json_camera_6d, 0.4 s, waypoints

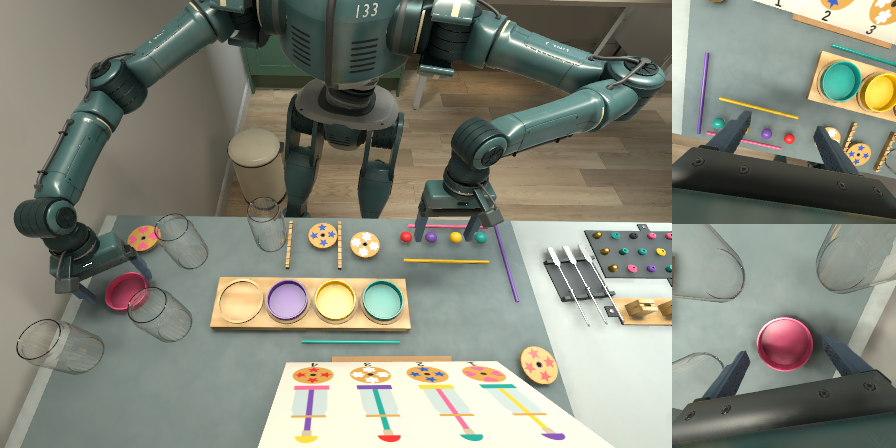R -450 127 699, 7 65 75, -87 41 -27, 100. L 210 20 657, -1 68 74, -100 1 -3, 88. Base. Camera 726, 2 -53 -84
{"right": {"position": [-0.450, 0.127, 0.699], "rotation": [0.491, 0.636, -0.596, -0.868, 0.413, -0.275], "gripper": 0.100}, "left": {"position": [0.210, 0.020, 0.657], "rotation": [0.025, 0.738, -0.675, -1.000, 0.009, -0.027], "gripper": 0.088}, "base": [0.000, 0.000, 0.000]}

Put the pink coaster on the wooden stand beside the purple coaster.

{"right": {"position": [-0.449, 0.131, 0.706], "rotation": [0.497, 0.631, -0.595, -0.865, 0.417, -0.280], "gripper": 0.097}, "left": {"position": [0.210, 0.020, 0.658], "rotation": [0.025, 0.738, -0.675, -1.000, 0.009, -0.027], "gripper": 0.088}, "base": [0.000, 0.000, 0.000]}
